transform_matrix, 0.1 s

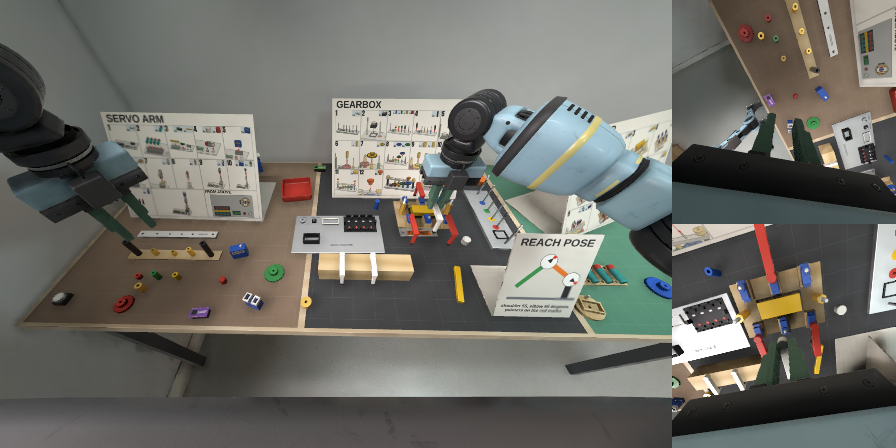R 586 -242 928, 0 0 -100, -3 -100 0, 13. L 431 327 1026, 0 -1 -100, 80 -60 1, 24. Base. Head 0 49. Camera 193 0 1306, 66 0 -76, 0 -100 0
right matrix: 1.000 -0.027 -0.003 0.586 -0.027 -1.000 0.003 -0.242 -0.003 -0.003 -1.000 0.928; gripper: 0.013
left matrix: 0.604 0.797 0.004 0.431 0.797 -0.604 -0.008 0.327 -0.004 0.008 -1.000 1.026; gripper: 0.024
base: 0.000 0.000 0.000
head: -0.002 0.856

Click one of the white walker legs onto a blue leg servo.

right matrix: 1.000 -0.027 0.002 0.586 -0.027 -1.000 0.002 -0.243 0.002 -0.002 -1.000 0.908; gripper: 0.007
